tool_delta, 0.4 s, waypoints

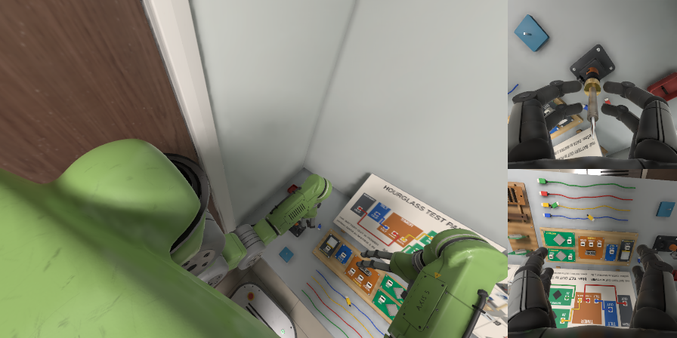R 396 606 84, 0 100 0, -75 0 66, 126, tips 18 -74 147, 18 74 147, -18 74 147, -18 -74 147. L 218 757 338, 0 100 0, -8 0 100, 27, tips 18 21 131, 18 -22 131, -18 -21 131, -18 21 131. Base. Camera 840, 0 77 64, 100 0 0

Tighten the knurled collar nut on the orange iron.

R500500500500500500500t500500500i500500500m500500500r500500500 L507515500500500391500t500501499i500500500m500501500r500500500 B500500500
